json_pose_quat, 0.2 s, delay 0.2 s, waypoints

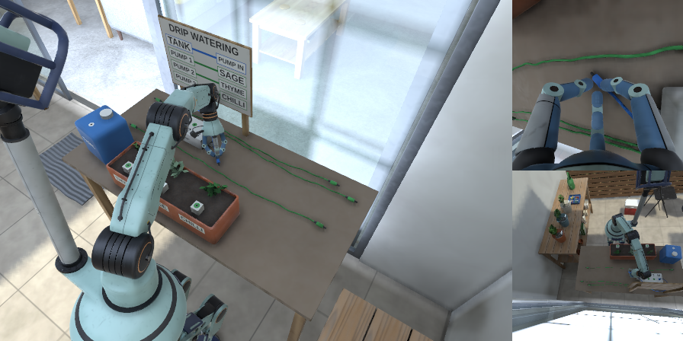R 512 147 818, -29 -33 -90, 59 67 -44, 13, tips 0 -16 145, 12 7 144, -12 6 144. Base. Camera -181 -505 1855, 53 35 -77, 55 -83 0
{"arm": {"position": [0.512, 0.147, 0.818], "rotation": [0.079, -0.345, -0.911, 0.213], "gripper": 0.013, "thumb": [0.000, -0.016, 0.145], "index": [0.012, 0.007, 0.144], "middle": [-0.012, 0.006, 0.144]}, "base": [0.000, 0.000, 0.000]}

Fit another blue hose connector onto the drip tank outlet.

{"arm": {"position": [0.508, 0.142, 0.806], "rotation": [0.079, -0.346, -0.911, 0.212], "gripper": 0.024, "thumb": [0.000, -0.020, 0.147], "index": [0.017, 0.010, 0.147], "middle": [-0.017, 0.010, 0.147]}, "base": [0.000, 0.001, 0.001]}
